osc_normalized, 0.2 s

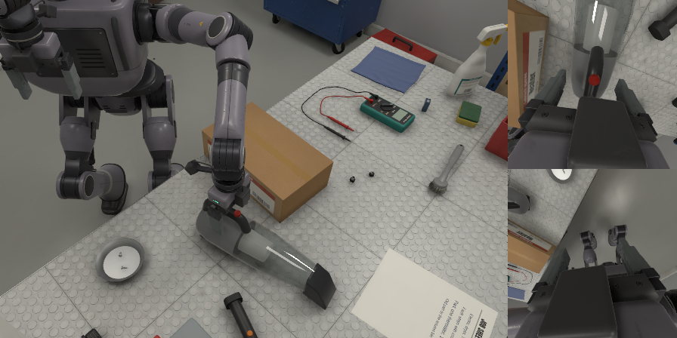R 399 58 386, 0 0 -100, 0 -100 0, 94. L 542 429 134, -1 1 -100, 82 -57 -1, 94. Camera 1057 450 906, -65 4 -76, 3 100 2

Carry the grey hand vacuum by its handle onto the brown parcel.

[0.000, 0.000, 0.000, 0.000, 0.000, 0.000, -1.00, 0.001, -0.001, -0.005, 0.000, 0.000, 0.000, -0.15]
